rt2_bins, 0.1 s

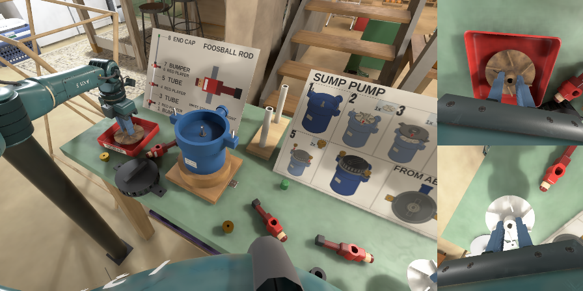R 270 -359 89, -1 0 -100, 83 55 0, 23. L 584 429 40, -1 0 -100, -34 -94 0, 23. Base. Head 11 46. Camera 108 16 524, 68 14 -72, 20 -98 0

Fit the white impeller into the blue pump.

0 134 142 136 128 128 113 255 128 128 125 128 128 128 254 128 128 128 128 128
